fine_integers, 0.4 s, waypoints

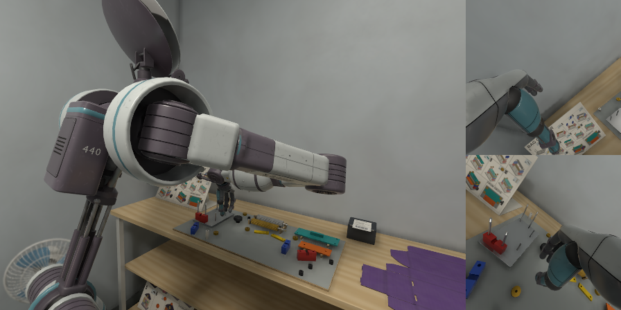R 553 105 118, 2 1 -100, 95 32 2, 34, tips 21 30 153, 30 85 155, 5 85 154. L 683 525 573, 0 0 -100, -100 0 0, 119, tips 21 14 152, 30 -130 154, 6 -130 154. Camera -242 -659 550, 73 67 -14, 68 -73 4
55320,10506,11835,18244,25489,254,3433,2102,3031,15280,2975,8490,15487,548,8519,15442,68323,52499,57323,22207,-22197,2,11900,2146,1370,15189,2992,-12968,15357,582,-13019,15447

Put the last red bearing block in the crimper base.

57604,-5724,10808,16026,27005,195,3441,2100,3041,15280,2972,8495,15485,551,8461,15440,68395,52411,57327,22207,-22200,-31,11900,2147,1370,15189,2992,-12968,15357,582,-13019,15447
